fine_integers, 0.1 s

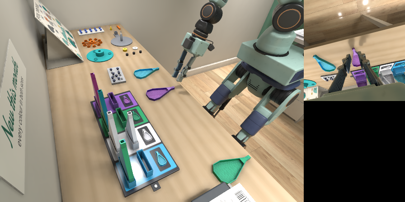R 439 -121 75, 42 2 -91, -3 100 0, 28. Base. Camera 867 423 543, -35 -64 -68, -89 45 3
43860,-12079,7486,-391,27122,152,2764,0,0,0

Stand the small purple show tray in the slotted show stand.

44013,-12051,7284,-480,27128,113,2765,16,-21,0
